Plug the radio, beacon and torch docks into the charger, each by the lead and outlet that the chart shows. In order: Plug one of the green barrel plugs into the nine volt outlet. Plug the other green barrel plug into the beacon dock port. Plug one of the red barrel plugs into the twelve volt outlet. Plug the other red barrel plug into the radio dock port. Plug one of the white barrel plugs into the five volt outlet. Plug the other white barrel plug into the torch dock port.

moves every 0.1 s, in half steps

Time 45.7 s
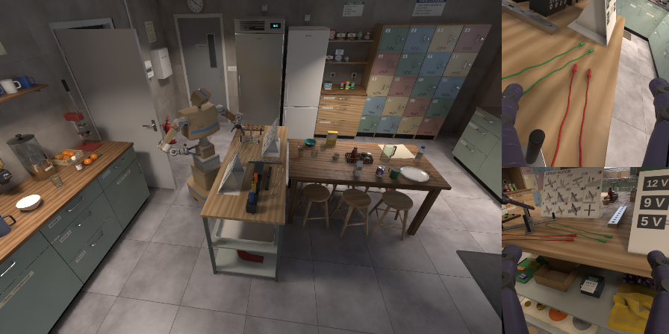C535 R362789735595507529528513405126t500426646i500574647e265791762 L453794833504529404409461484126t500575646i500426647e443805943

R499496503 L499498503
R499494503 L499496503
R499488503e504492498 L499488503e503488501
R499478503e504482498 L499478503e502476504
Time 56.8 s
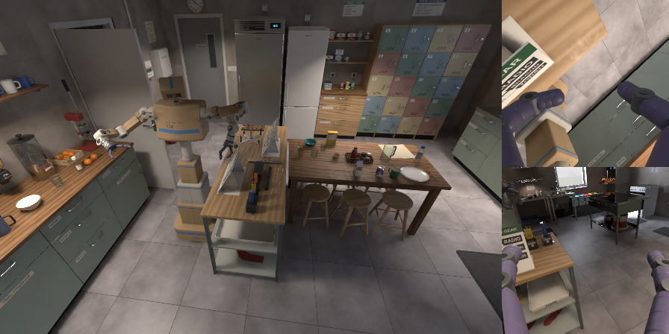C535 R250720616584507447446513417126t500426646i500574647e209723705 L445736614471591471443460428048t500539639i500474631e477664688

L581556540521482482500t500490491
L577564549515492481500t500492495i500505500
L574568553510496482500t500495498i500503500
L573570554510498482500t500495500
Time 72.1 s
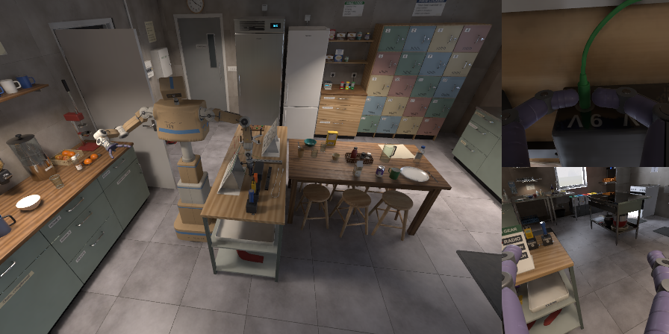C535 R250720616584507447446513417126t500426646i500574647e209723705 L491818674509600498515501599012t500514629i500486630e480697694

L490456524497508505500t500501501
L497452540496514509500i500499501
L510452560495522511500t500501501
L519456576497528512500
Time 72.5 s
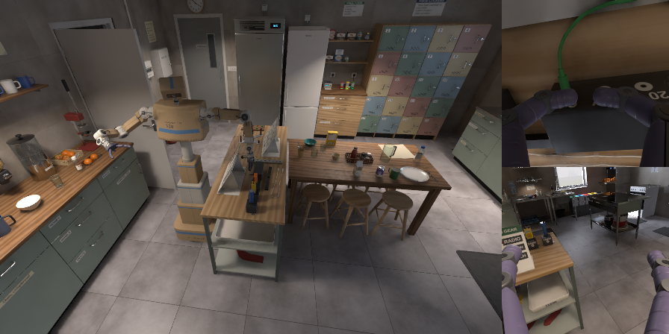C535 R250720616584507447446513417126t500426646i500574647e209723705 L491809683503600494526505596014t500515630i500485631e481686696

L523466592501534513500
L521474602504540511500
L511482608504548507500
L498486611503554505500
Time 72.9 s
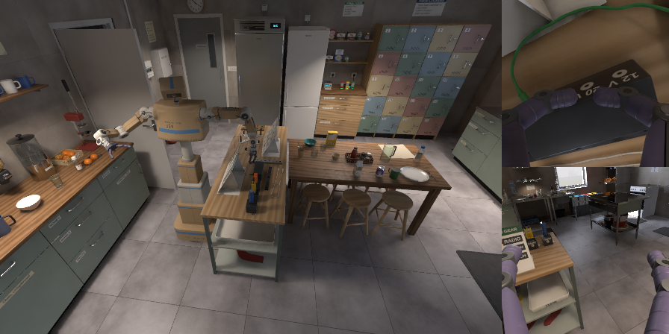C535 R250720616584507447446513417126t500426646i500574647e209723705 L494805701496600497549505587014t500516630i500485631e481681698

L478494608501560502500
L461498604498564500500
L442502597494566499500
L432504587492566498500
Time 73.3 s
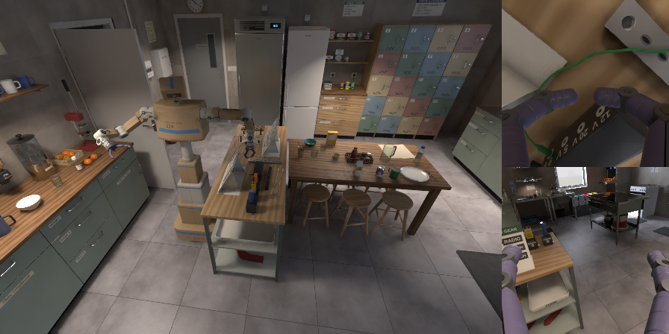C535 R250720616584507447446513417126t500426646i500574647e209723705 L485805724494600498585506552014t500516630i500485631e481685700

L420508578492568498500
L414512568490568498500
L405518562488572497500
L403522555489574495500
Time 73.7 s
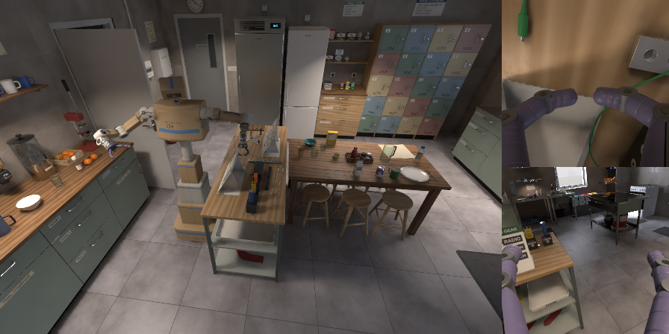C535 R250720616584507447446513417126t500426646i500574647e209722705 L467808737494600494600506505014t500516630i500485631e481696705

L406526548489570495500
L414528541489562495500
L431526533491548496500
L448522527495536497500
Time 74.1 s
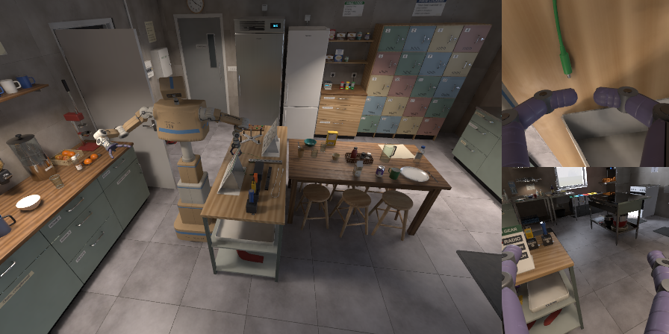C535 R250720616584507447446513417126t500426646i500574647e209722705 L450814744494599490594502465014t500516630i500485631e476710714

L469516519497522497500
L483510512e487524509
L494504507
L500502502500500500500
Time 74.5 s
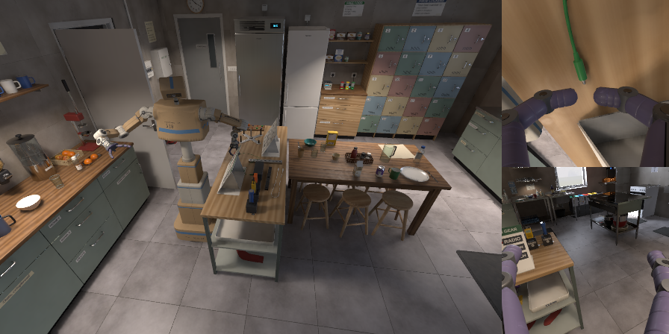C535 R250720616584507447446513417126t500426646i500574647e209722705 L447816747494599489591501459014t500516630i500485631e473716717

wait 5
L502500500
hold
hold
hold
L498508501500494500500
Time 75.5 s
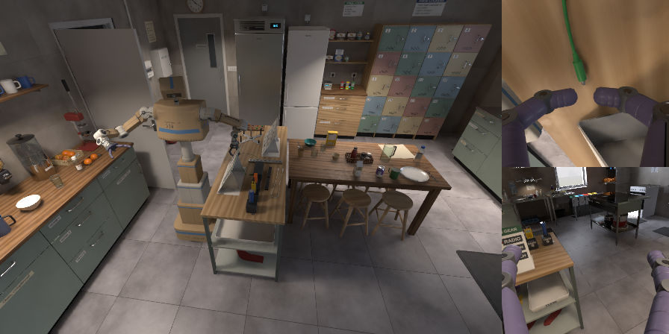C535 R250720616584507447446513417126t500426646i500574647e209722705 L447816746494599489591501459014t500516630i500485631e473716717

L496518501500486500500
L494532501498478500500
L494542501499474498500
L493544503500480498500
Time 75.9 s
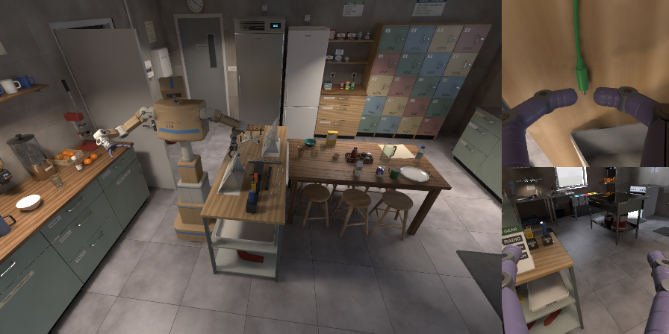C535 R250720616584507447446513417126t500426646i500574647e209722705 L446822746496599488596500471014t500516630i500485631e471720719

L496540501500488500500
L498528501
L500520500
L500512502
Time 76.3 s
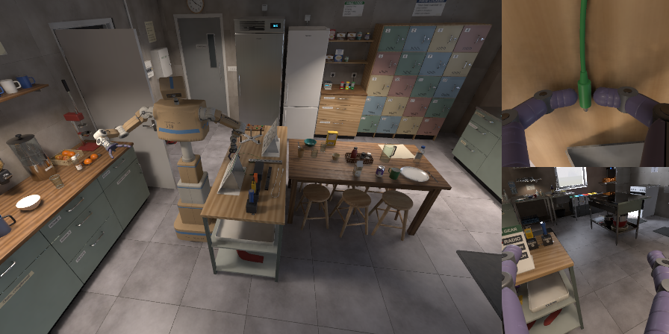C535 R250720616584507447446513417126t500426646i500574647e209722705 L445830746497599487597500476014t500516630i500485631e468724721

L502508500
Li500499500
hold
Lt500501501i500499501
hold
Lt500496501i500503501
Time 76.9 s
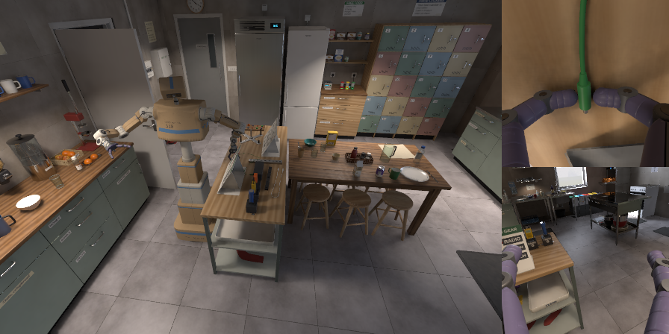C535 R250720616584507447446513417126t500426646i500574647e209722705 L445830746497599488597500476014t500515629i500485630e468724721

Li500504501
hold
Lt500502501i500500501
Lt500496497i500509495
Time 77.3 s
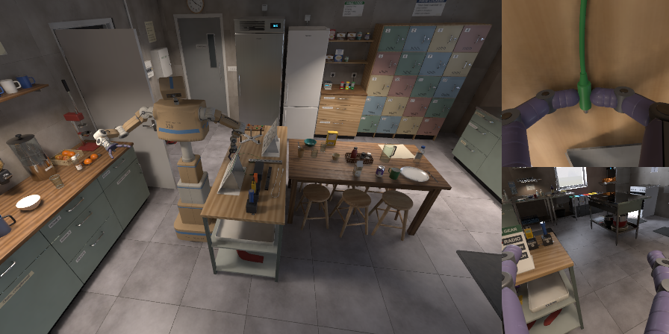C535 R250720616584507447446513417126t500426646i500574647e209722705 L445830746497599488597500477009t500513629i500487630e468724721

Lt500489493i500518488
L502500500t500485490i500523483
L500492500i500521485
L502484500500498500500t500485491i500522485
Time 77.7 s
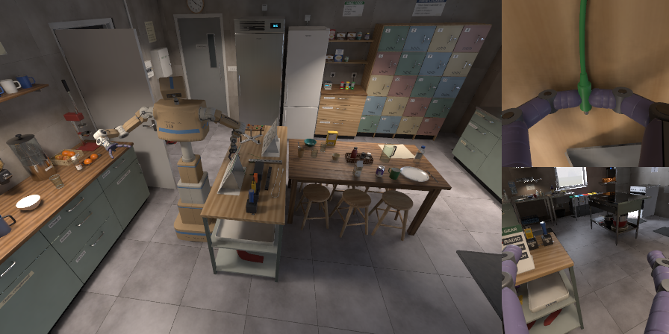C535 R250720616584507447446513417126t500426646i500574647e209722705 L445829746497599488597500477005t500511628i500489628e468724721

L504474501500496500500
L509466498500492500500i500523485
L523454491501482502500
L541446485501468506500
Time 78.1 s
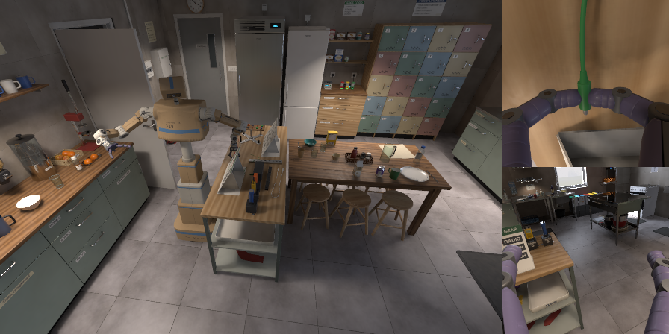C535 R250720616584507447446513417126t500426646i500574647e209722705 L449822745498599488599501486004t500510628i500489629e471719719

L559444475500454508500
L573448468500442510500
L584452456499436512500t500488492i500521485
L590458450499434512500t500486490i500523483
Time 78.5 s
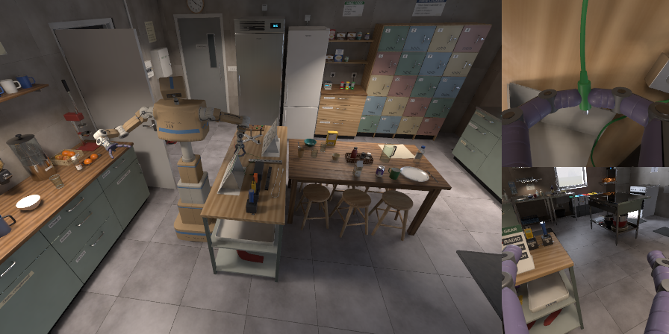C535 R250720616584507447446513417126t500426646i500574647e209722705 L462813739496599487597507522004t500510628i500489629e478706712

L590466441499436514500
L586474432498440516500
L580480422496448516500t500486491
L569484416495456513500
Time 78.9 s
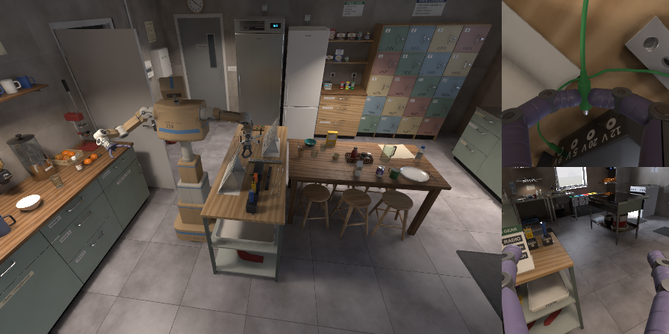C535 R250720616584507447446513417126t500426646i500574647e209722705 L481807722491598482576518562004t500510628i500489629e481695705

L560484405495464511500
L546486402496472509500
L531488394496478507500t500487492i500522485
L518490391496482507500t500491494i500517489
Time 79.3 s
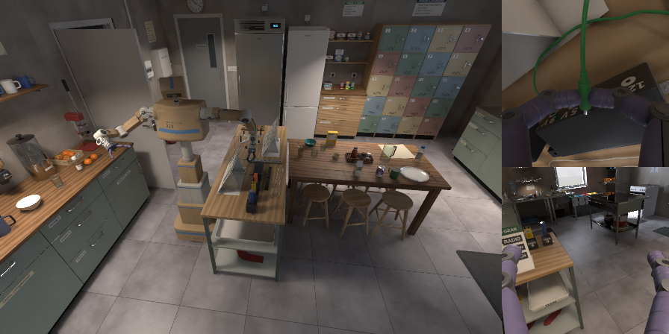C535 R250720616584507447446513417126t500426646i500574647e209722705 L490805701489597478562524575004t500510629i500489629e481688700

L504494390496480509500t500494497i500512493
L496498386496476509500t500495497i500511494
L490502387497472512500
L484504387497468514500
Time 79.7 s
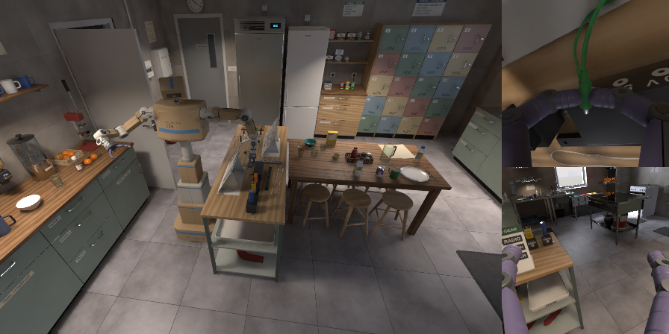C535 R250720616584507447446513417126t500426646i500574647e209723705 L490805680486595474548530582005t500511629i500489630e481684697

L484506387497466514500
L480508386499466514500
L476514392498468510500
L471522398495470503500t500493496i500512493
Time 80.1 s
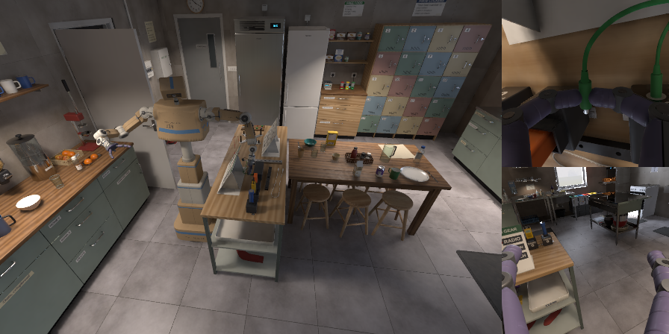C535 R250720616584507447446513417126t500426646i500574647e209723705 L486808654485593468522535591005t500511629i500489630e481689696

L467534414494474492500
L466540428495478486500t500491495i500514491
L474544446494484480500t500490494i500517489
L485542461494490480500t500488492i500519486
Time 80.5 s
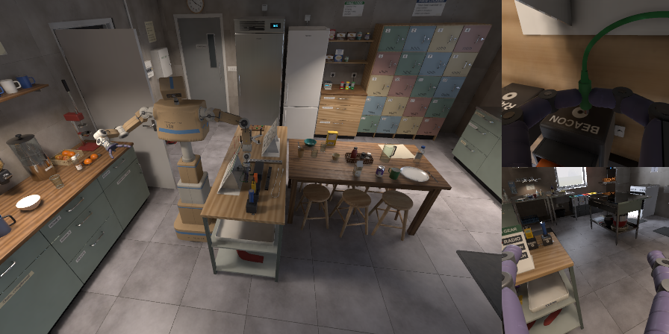C535 R250720616584507447446513417126t500426646i500574647e209723705 L480817640499593463513537592005t500511629i500489630e479701693

L495532476497494485500t500487491i500521484
L506522485498496489500t500485490i500523483
L510512492t500488493i500519487
L511504496t500492495i500514491
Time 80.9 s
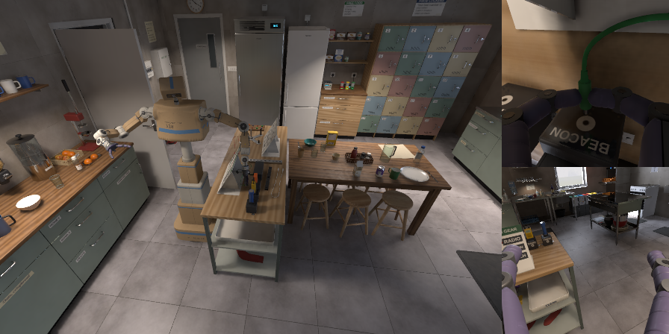C535 R250720616584507447446513417126t500426646i500574647e209723705 L481821636505592462513537592005t500511629i500489630e477708692

Lt500495497i500511494
L501498502
hold
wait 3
L499496504
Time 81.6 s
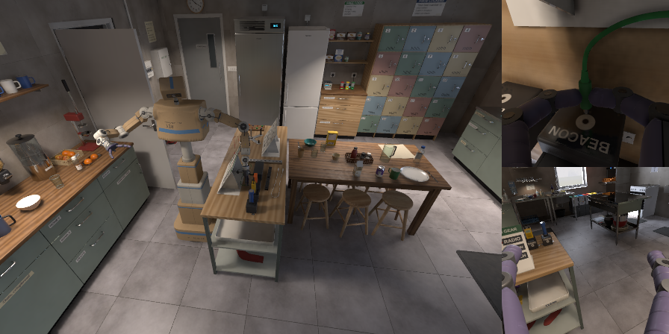C535 R250720616584507447446513417126t500426646i500574647e209723705 L482822636505592462513537592005t500511629i500489630e476708692

hold
hold
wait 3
L502496500
L507498497e498498491
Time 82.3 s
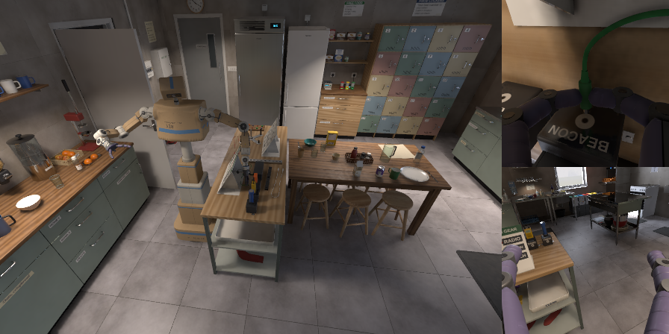C535 R250720616584507447446513417126t500426646i500574647e209723705 L482821636505592462513537592005t500511629i500489630e476708692

L511498496
L511496496
L510498500
L510498500
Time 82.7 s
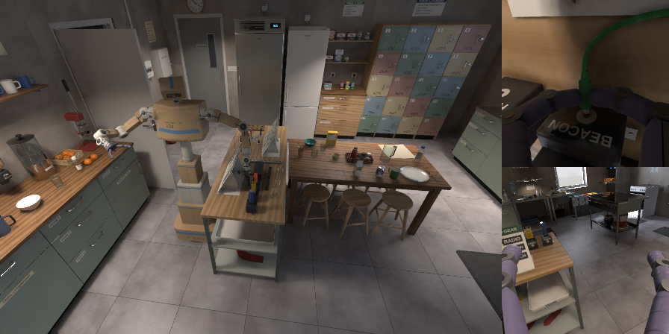C535 R250720616584507447446513417126t500426646i500574647e209723705 L484821635505592462513537592005t500511629i500489630e476708691

L510498500
L508496500
L508496500
L508496500500500500500t500493496i500512492
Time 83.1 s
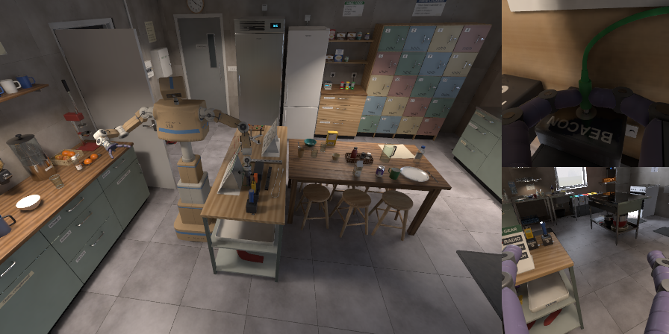C535 R250720616584507447446513417126t500426646i500574647e209723705 L486822635505592462513537592005t500511629i500489630e476708691

L508496500t500491494i500515490
L510496500t500489493i500517488
L511498498t500488492i500520486
L513498499t500486491i500522484
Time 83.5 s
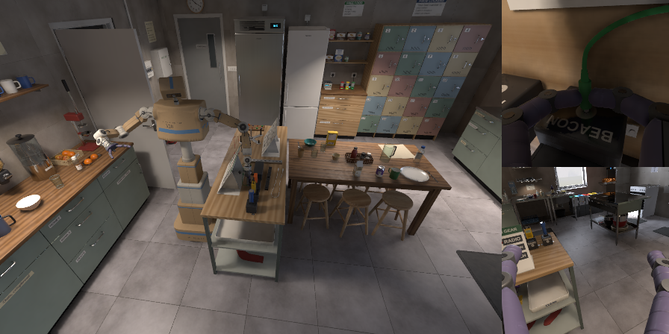C535 R250720616584507447446513417126t500426646i500574647e209723705 L486822635505593462513537592005t500511629i500489629e476709690

L515496499t500485490i500523482
L517496498
L521496499
L523496497
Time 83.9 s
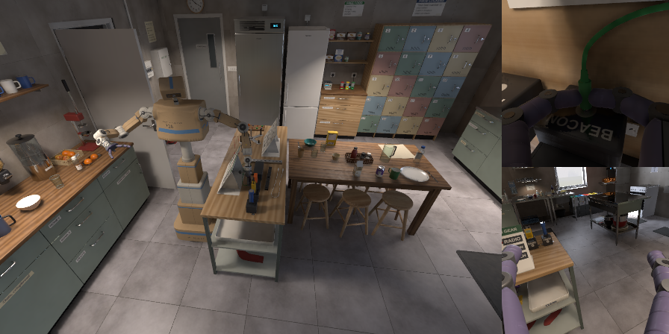C535 R249720616584507447446513417126t500426646i500574647e209723705 L487822635504593462513537592005t500511629i500490629e476709690

L525496498
L523496497
L526496496
L528498496
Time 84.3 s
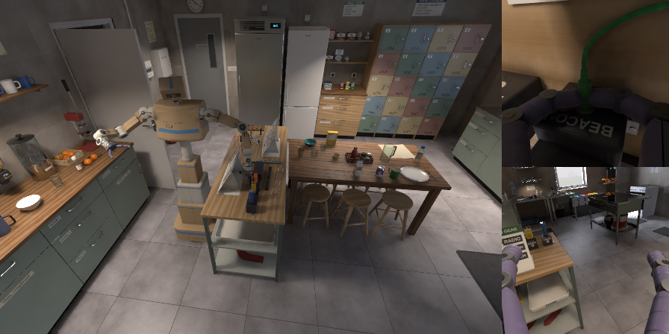C535 R249720616584507447446513417126t500426646i500574647e209723705 L488822635504593462513537592004t500511628i500490629e476709690

L504500501500500500500
L502498500
L502498500500500500500
L504498501
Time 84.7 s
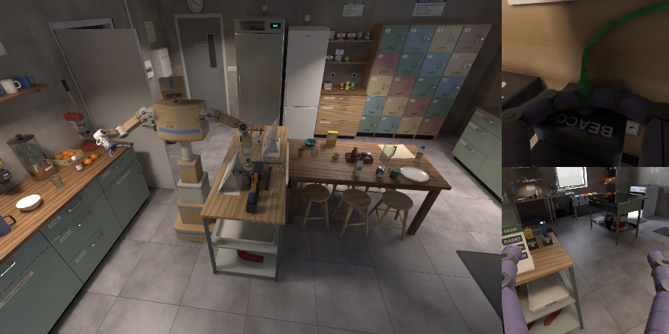C535 R250720616584507447446513417126t500426646i500574647e209723705 L488822635504593462513537592005t500511628i500490629e476709690

hold
hold
L500498500499500498500
L498498501
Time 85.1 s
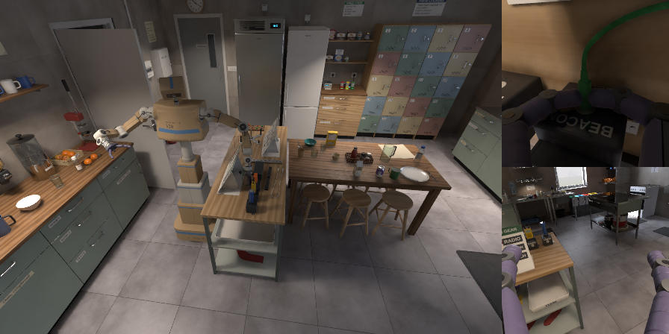C535 R250720616584507447446513417126t500426646i500574647e209723705 L488822635505592462513537592005t500511628i500490629e476709690

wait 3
Lt500489493i500518488
Lt500496498i500507497
Lt500501500i500499500
Lt500503500i500497500
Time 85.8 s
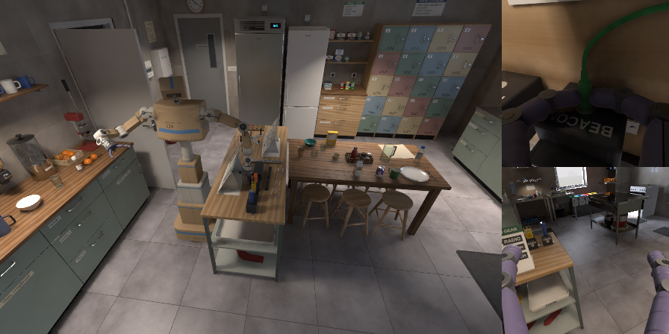C535 R250720616584507447446513417126t500426646i500574647e209723705 L488821635505592462513537592007t500512629i500489630e476708691

Lt500503500
hold
L500496502i500499500
L497492505
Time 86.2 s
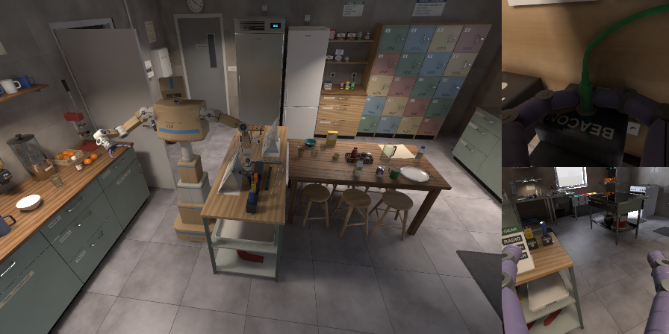C535 R250720616584507447446513417126t500426646i500574647e209723705 L487821635505592462513537592012t500515629i500487629e476709690

L494486509
L489476514i500499500
L487466521501500502500t500501501i500499501
L489458537503502505500
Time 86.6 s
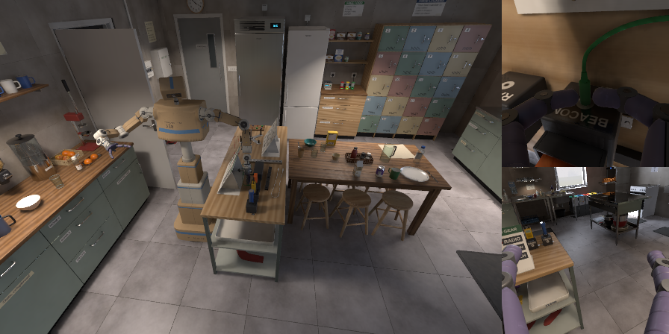C535 R250720616584507447446513417126t500426646i500574647e209723705 L485816638504593462513537592013t500515629i500486630e478704692

L497454555504504507500i500499501
L505456573506508508500
L512460587508512508500
L521466600509516506500i500499500
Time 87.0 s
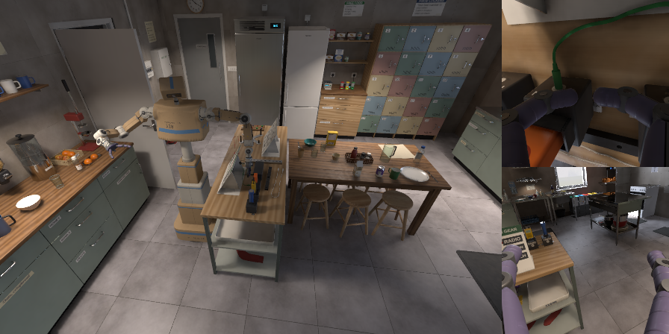C535 R250720616584507447446513417126t500426646i500574647e209723705 L486808653498594467517533593014t500516630i500485630e481690695

L526474605509520504500
L527480611510526500500
L526486613509530496500
L520488616508534494500
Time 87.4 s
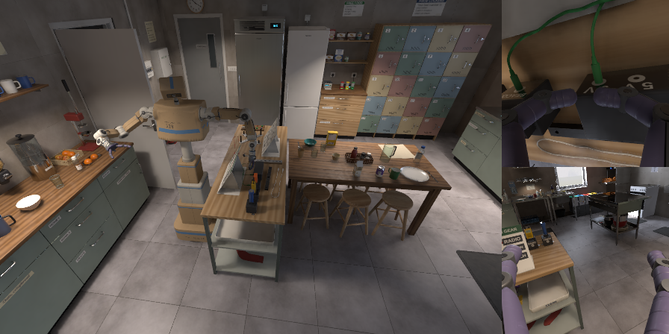C535 R250720616584507447446513417126t500426646i500574647e209722705 L492805676493596474535526590015t500516630i500484630e481683696

L514492614506538493500
L503496616504544491500
L495498618503548488500
L485500614501552488500
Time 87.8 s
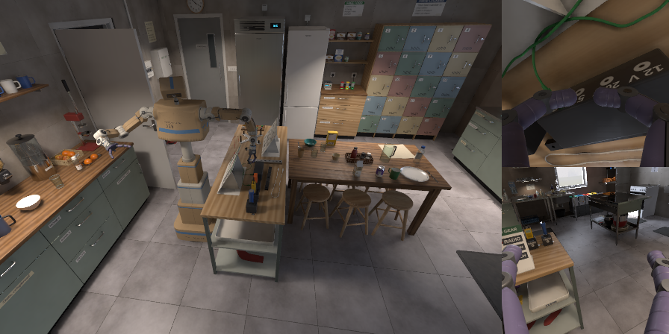C535 R250720616584507447446513417126t500426646i500574647e209722705 L492804697492598479560521578015t500516630i500484630e481684698

L477502614499554487500
L471504614499554487500
L468504616501550488500
L465506611500544490500
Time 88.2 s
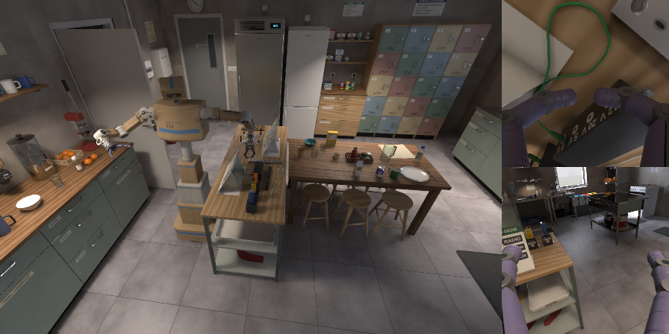C535 R250720616584507447446513417126t500426646i500574647e209722705 L486805723494598483587514547015t500516630i500484630e481692703

L460506610502538492500
L454506608502530492500
L450508607504526493500
L446512604504522493500
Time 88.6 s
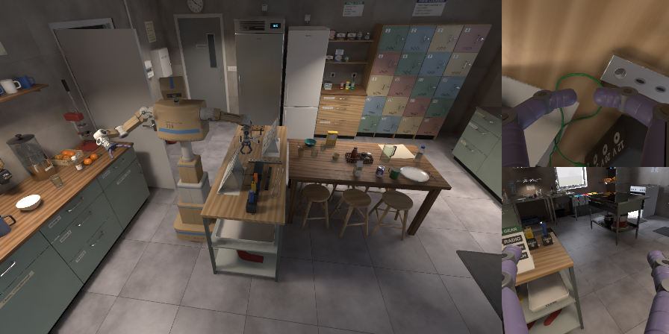C535 R250720616584507447446513417126t500426646i500574647e209722705 L476807745495599486596508526015t500516630i500484630e479703713

L445512602502520492500
L443514600502518492500e464554572
L439516601502518492500e455552578
L443520591501516494500e451544577
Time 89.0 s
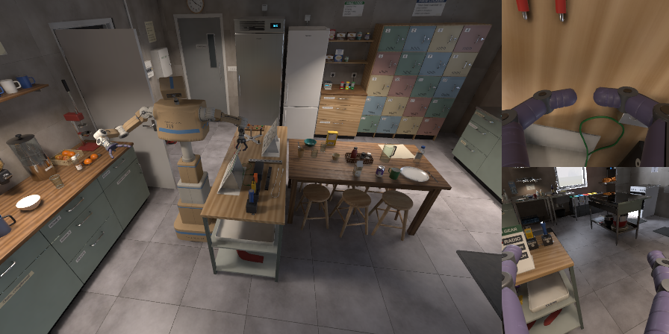C535 R250720616584507447446513417126t500426646i500574647e209722705 L464811765498599487599504514015t500516630i500484630e472713728

L451520585501512494500
L461520569501510496500
L471516553501508496500
L481512535
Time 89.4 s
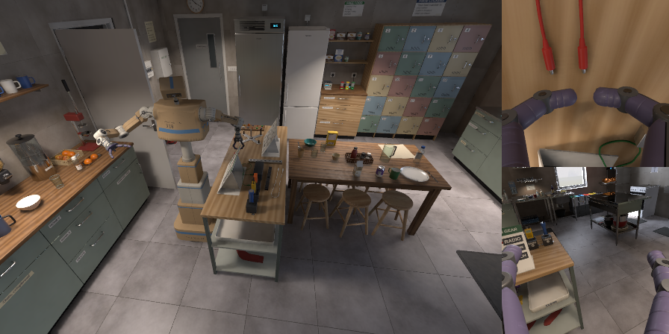C535 R250720616584507447446513417126t500426646i500574647e209722705 L456815779500599487600501507015t500516630i500484630e462719742

L491508519
L498504508
hold
hold
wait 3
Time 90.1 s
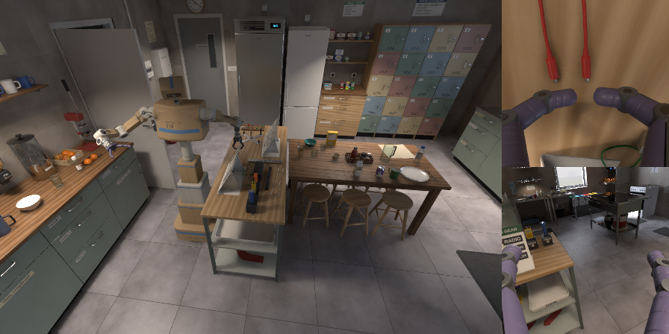C535 R250720616584507447446513417126t500426646i500574647e209722705 L456816780500599488600501507015t500516630i500484630e459719744

L502500499
L503500497
hold
hold
hold
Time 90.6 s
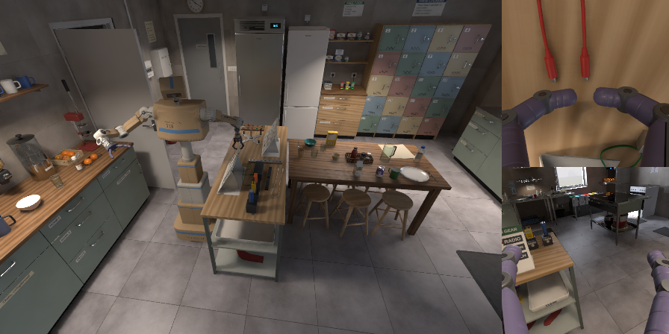C535 R250720616584507447446513417126t500426646i500574647e209722705 L456816780500599488600501507015t500516630i500484630e459719744

L500508502
L501520502
L501534502500500498500
L501544504
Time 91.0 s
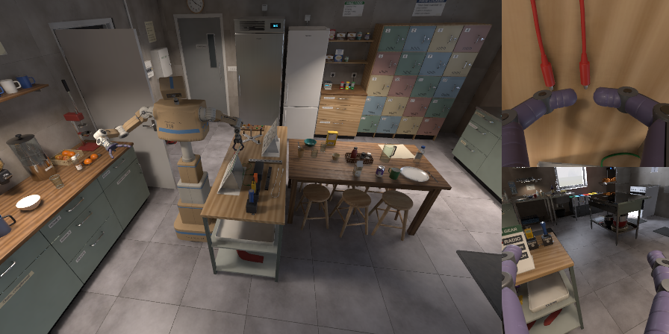C535 R250720616584507447446513417126t500426646i500574647e209722705 L456821780501599488600500507015t500516630i500484630e457721745

L501544504
L501538504
L502530500
L500522500
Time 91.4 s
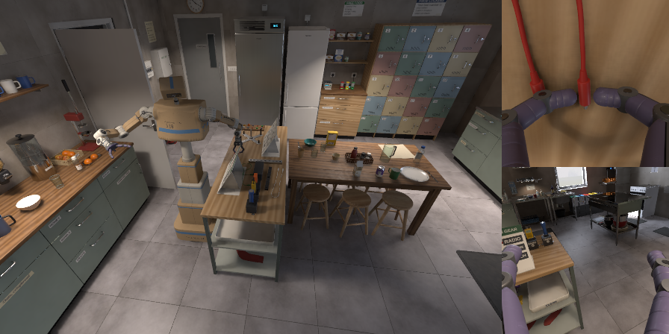C535 R250720616584507447446513417126t500426646i500574647e209722705 L456829781501599488600500507015t500516630i500484630e451725749

L500514500
L500506500
L502504500t500501501i500500501
L502502500500498500500
